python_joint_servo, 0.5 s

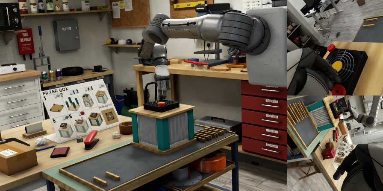R joints 19 69 6 94 104 -77 -87, 625 -522 341, 57 1 -82, 5 100 5, 25, tips 14 22 134, 16 80 135, 7 47 80, -11 43 71. L joints 95 18 -116 44 -53 103 -1, 634 72 236, 0 1 -100, 82 -58 0, 33, tips 15 -26 134, 25 -76 135, 6 -75 135, -11 -43 71. Torso joints 800. Base. Camera -639 1319 617, 73 -65 -21, -67 -74 -7
right.servo_j([0.338, 1.196, 0.112, 1.644, 1.813, -1.336, -1.515])
right.gripper.move(0.025)
right.move_thumb(0.014, 0.022, 0.134)
right.move_index(0.016, 0.080, 0.135)
right.move_middle(0.007, 0.047, 0.080)
right.move_ring(-0.011, 0.043, 0.071)
left.servo_j([1.658, 0.314, -2.030, 0.765, -0.933, 1.790, -0.019])
left.gripper.move(0.033)
left.move_thumb(0.015, -0.026, 0.134)
left.move_index(0.025, -0.076, 0.135)
left.move_middle(0.006, -0.075, 0.135)
left.move_ring(-0.011, -0.043, 0.071)
torso.move(0.800)
base.move(0.000, 0.000, 0.000)

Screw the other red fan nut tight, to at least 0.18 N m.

right.servo_j([0.336, 1.195, 0.112, 1.643, 1.813, -1.336, -1.517])
right.move_thumb(0.014, 0.022, 0.135)
right.move_index(0.016, 0.079, 0.135)
right.move_ring(-0.011, 0.044, 0.070)
left.servo_j([1.533, 0.527, -1.901, 0.873, -0.581, 1.519, 0.850])
left.move_thumb(0.014, -0.026, 0.134)
left.move_ring(-0.011, -0.043, 0.072)
torso.move(0.801)
